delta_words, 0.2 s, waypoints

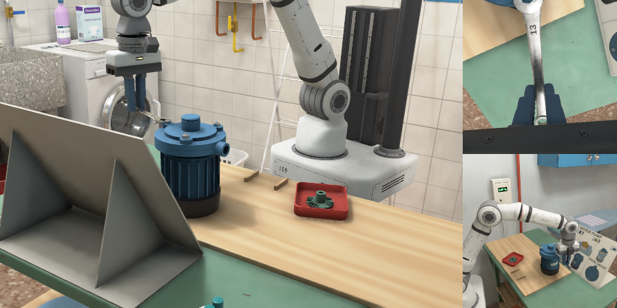R -204 296 1083, 0 100 0, -76 0 -65, 12. Base. Camera 493, 1 35 94, 100 -3 0

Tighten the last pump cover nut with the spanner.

R right 8 up 1 near 6 tipaway 0 close 12 B500500500
